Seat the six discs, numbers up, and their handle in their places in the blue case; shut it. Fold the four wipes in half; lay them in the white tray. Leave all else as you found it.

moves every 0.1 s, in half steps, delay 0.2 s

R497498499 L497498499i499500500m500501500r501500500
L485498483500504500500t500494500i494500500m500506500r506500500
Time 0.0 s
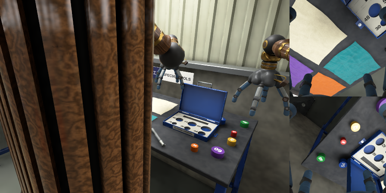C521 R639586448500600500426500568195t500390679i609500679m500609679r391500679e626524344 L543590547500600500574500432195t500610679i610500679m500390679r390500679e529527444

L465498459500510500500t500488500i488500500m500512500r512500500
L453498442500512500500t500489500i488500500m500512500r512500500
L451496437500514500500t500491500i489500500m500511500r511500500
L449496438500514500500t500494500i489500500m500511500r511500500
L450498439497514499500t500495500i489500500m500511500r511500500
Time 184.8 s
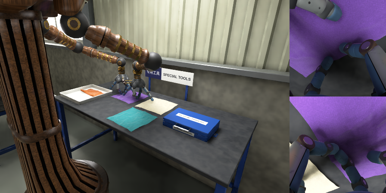C521 R486642609500600500544500590000t500489670i638500664m500504666r362500664e512545511 L449641644500600500447500415026t500517679i646500657m500471679r354500657e350540656

Rt500506502m500503504 Lt500496500
Rt500511501m500498501 Lt500495500
R499500498t500507500m500496500 L499498498500500500500t500495500
R500500500t500503499m500495500 Lt500495500
Rm500495500 L500500500t500495500
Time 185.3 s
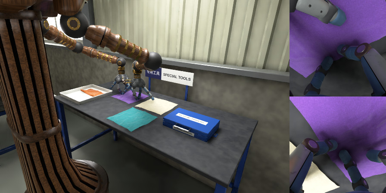C521 R486641609500600500544500590010t500487680i646500657m500517679r355500658e512545511 L449641644500600500447500415020t500511679i646500657m500471679r354500657e350540656

Rm500495500 Lt500494500m500499500
Rm500495500 Lt500497498i498500502m500504499r502500502
Rt500498500m500499500 Lt500497497i494500505m500506498r505500504
R499496498t500492501m500508500 L500496500t500505500i495500504m500502499r504500503
R500494500t500487500m500517499 L499490498t500521503i499500501m500489501r501500500
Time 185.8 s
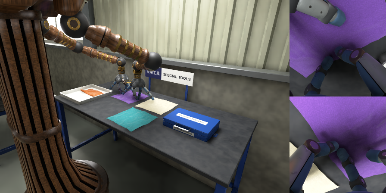C521 R486641609500600500544500590002t500489678i646500657m500510679r355500658e512545511 L449641644500600500447500415012t500504678i645500658m500473678r355500658e350540656

R500492500t500484500m500520500 L497488497t500538503i504500497m500478502r496500497
R500490500t500483500m500519500 L497488497t500533500i505500496m500478501
R500490500t500483500m500518501 L499490498t500519498
R500490500t500482500m500518500 Lt500512499
R500494500t500486500m500515500
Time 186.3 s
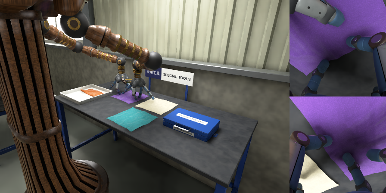C521 R486640610500600500544500590038t500471679i646500657m500529678r355500658e513545511 L449640644500600500447500415060t500537680i645500658m500458679r354500658e349540656

Lt500505500
R499498498 Lr499500499
hold
hold
hold
hold
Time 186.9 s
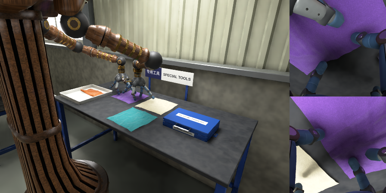C521 R487639610500600500544500590077t500452679i646500657m500548678r355500658e513544512 L449639644500600500447500415078t500549679i646500657m500451679r355500658e349539656

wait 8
R499502498 L499502498
R499506498 L499506498
R499506498 L499506498
R499506498 L499506498
R499504498 L499506498
R499504498
R499502498 L499502498
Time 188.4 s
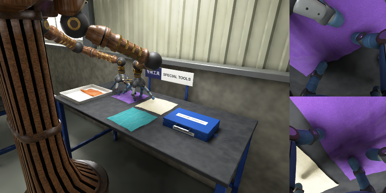C521 R487640610500600500544500590078t500451679i646500657m500549678r355500658e512545512 L449641644500600500447500415078t500549679i646500657m500451679r355500659e349540656

R497502499 L499502498
hold
hold
Rt500502500m500498500 Lt500497500m500502500
Rt500508500m500493500 Lt500492500m500508500
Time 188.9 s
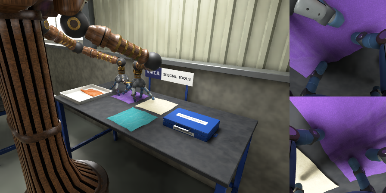C521 R487641610500600500544500590077t500452679i646500657m500549678r355500658e512545512 L449641644500600500447500415078t500549679i646500657m500451678r355500659e349541656

Rt500511500m500489500 Lt500488500m500511500
Rt500505500m500489500 Lt500489500m500512500
Rt500510496i497500503m500486495r503500502 Lt500490496i498500502m500514495r501500500
Rt500521491i493500506m500474488r507500506 Lt500480491i495500505m500528488r504500503
Rt500527488i493500506m500467482r508500506 Lt500476488i491500508m500532483r507500506
Rt500496504i502500498m500507505r497500498 Lt500484493i491500507m500521490r507500505
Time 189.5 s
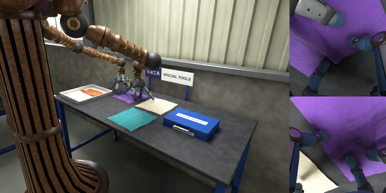C521 R486641610500600500544500590057t500460678i646500658m500536678r355500658e512545512 L449641644500600500447500415054t500537679i646500658m500463678r356500660e350541656

Rt500492505i503500497m500509507r496500497 Lt500514508i504500496m500482510r495500496
Rt500485508i505500495m500522512r494500495 Lm500474514
Li508500493r490500492
Rt500497501 Lt500504501r494500494
Lt500503500
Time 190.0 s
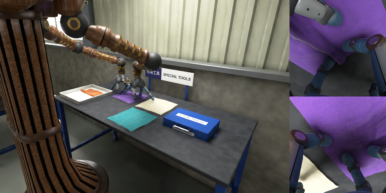C521 R486641610500600500544500590037t500470677i643500660m500526675r356500659e512546512 L449642644500600500447500415026t500525675i640500662m500480672r362500665e349541656

R499498498t500497500m500502500 L499498498t500505500r497500497
R500496500t500495500m500506500 Lt500501499m500501501r497500497
R501494502t500490500m500512500 L499494498t500496499m500502499r496500496
R503490501t500487500m500514500 L499492498t500490497i496500504m500510496r499500499
R503488501m500510500 L499492498t500486495i493500506m500518492r502500501
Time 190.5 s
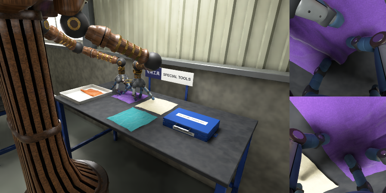C521 R487641610500600500544500590052t500464678i646500657m500536679r354500657e512545512 L449641644500600500447500415051t500536678i646500658m500465678r358500661e350541656

R503490501 L499492498t500488495i492500506m500517492r505500504
L497494497t500507504i503500497m500492504r495500496
L496498495r493500494
L495500494
Lr494500494
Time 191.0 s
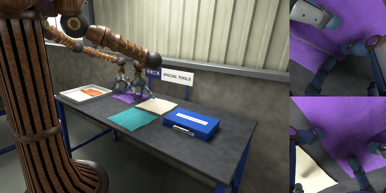C521 R487639611500600500544500590078t500451678i646500657m500549679r354500657e512544512 L449640644500600500447500415020t500521673i638500664m500482671r365500667e349540656

L497498497t500501500
hold
Rt500502500m500498500 L499498498t500496499m500502500
Rt500507500m500492500 Lt500490500m500508500
Rt500511500m500488500 Lt500488500m500512500
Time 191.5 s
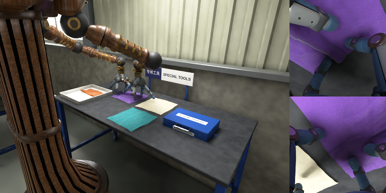C521 R487639611500600500544500590078t500451678i646500657m500549679r354500657e512545512 L448640643500600500447500415047t500534679i646500658m500467679r355500658e348540656

Rt500511500m500488500 Lt500492500m500509500
Rt500502500i500500501m500495499r500500501 Lt500493497i498500502m500511496r502500502
Rt500510496i498500503m500484494r505500504 Lt500498500i501500500m500502500r499500500
Rt500503500i500500501m500498500r501500500 Lt500497499i500500501m500505498r500500501
Rt500507498i498500502m500490497r501500501 Lt500491495i495500504m500514493r505500505
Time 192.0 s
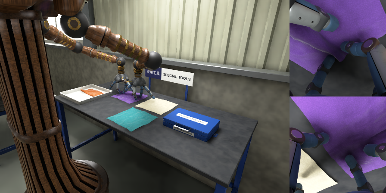C521 R487639611500600500544500590055t500463678i646500657m500537679r354500657e512545512 L448640643500600500447500415025t500522679i646500658m500477679r354500657e349540656

Rt500496502i501500499m500505503r495500495 Lt500501500i500500499m500501500r501500501
Rt500501500i500500499m500497500r495500495 Lt500496498i498500502m500506497r502500501
Rt500498502i501500499m500506503r495500496 Lt500496498i492500506m500506497r505500504
Ri502500498r497500497 Li492500506r509500507
Ri505500496m500504501r497500497 Lt500497499i492500506m500504498r508500506
